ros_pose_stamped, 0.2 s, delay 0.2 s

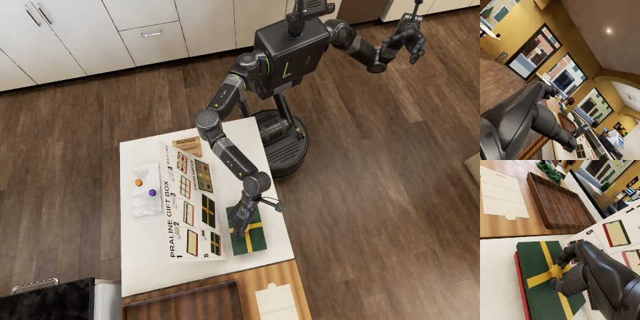R 604 -534 927, 3 1 -100, 46 -89 0, 29, tips 15 24 125, 24 69 125, 6 68 125, -10 42 56, -22 41 51. L 358 225 1232, 9 -99 5, -96 -10 -25, 96, tips 15 12 123, 21 -106 124, 4 -106 125, -13 -107 122, -28 -104 102. Base. Camera 799 -612 1940, -40 17 -90, 46 89 -4
right_pose: {position: {x: 0.6036, y: -0.5336, z: 0.9270}, orientation: {x: -0.972, y: -0.236, z: -0.014, w: 0.001}}
right_gripper: {position: 0.0294}
right_thumb: {thumb_x: 0.0149, thumb_y: 0.0244, thumb_z: 0.1246}
right_index: {index_x: 0.0236, index_y: 0.0694, index_z: 0.1253}
right_middle: {middle_x: 0.0065, middle_y: 0.0681, middle_z: 0.1253}
right_ring: {ring_x: -0.0099, ring_y: 0.0424, ring_z: 0.0561}
right_little: {little_x: -0.0221, little_y: 0.0415, little_z: 0.0511}
left_pose: {position: {x: 0.3580, y: 0.2251, z: 1.2318}, orientation: {x: 0.444, y: -0.525, z: 0.593, w: 0.420}}
left_gripper: {position: 0.0960}
left_thumb: {thumb_x: 0.0150, thumb_y: 0.0120, thumb_z: 0.1231}
left_index: {index_x: 0.0211, index_y: -0.1057, index_z: 0.1242}
left_middle: {middle_x: 0.0040, middle_y: -0.1062, middle_z: 0.1253}
left_ring: {ring_x: -0.0126, ring_y: -0.1069, ring_z: 0.1215}
left_little: {little_x: -0.0281, little_y: -0.1044, little_z: 0.1022}
base: {forward: 0.0000, left: 0.0000, turn_left: 0.000}

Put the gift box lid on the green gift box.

right_pose: {position: {x: 0.5993, y: -0.5249, z: 0.9189}, orientation: {x: -0.972, y: -0.236, z: -0.014, w: 0.002}}
right_gripper: {position: 0.0146}
right_thumb: {thumb_x: 0.0162, thumb_y: 0.0432, thumb_z: 0.1197}
right_index: {index_x: 0.0229, index_y: 0.0604, index_z: 0.1233}
right_middle: {middle_x: 0.0062, middle_y: 0.0593, middle_z: 0.1224}
right_ring: {ring_x: -0.0100, ring_y: 0.0419, ring_z: 0.0566}
right_little: {little_x: -0.0215, little_y: 0.0407, little_z: 0.0518}
left_pose: {position: {x: 0.3581, y: 0.2249, z: 1.2319}, orientation: {x: 0.444, y: -0.525, z: 0.593, w: 0.419}}
base: {forward: 0.0001, left: 0.0000, turn_left: 0.000}
